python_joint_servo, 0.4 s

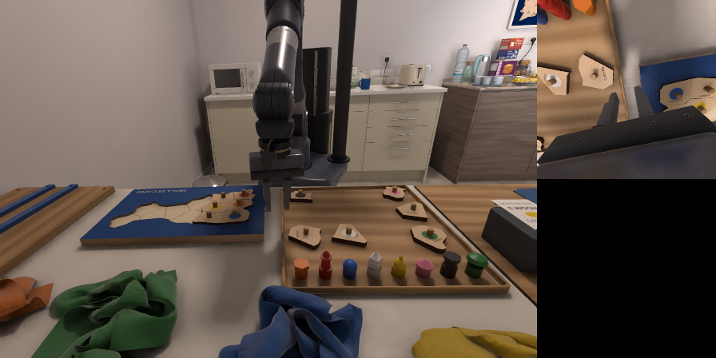R joints -20 33 88 0 59 -15, 480 152 878, 0 0 -100, 57 -82 0, 31. Torso joints 421. Base. Camera 944 394 1170, -80 -45 -40, -47 88 -4
arm.servo_j([-0.347, 0.572, 1.533, -0.002, 1.038, -0.261])
arm.gripper.move(0.031)
torso.move(0.421)
base.move(0.000, 0.000, 0.000)

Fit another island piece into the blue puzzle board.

arm.servo_j([-0.481, 0.656, 1.448, -0.002, 1.040, -0.119])
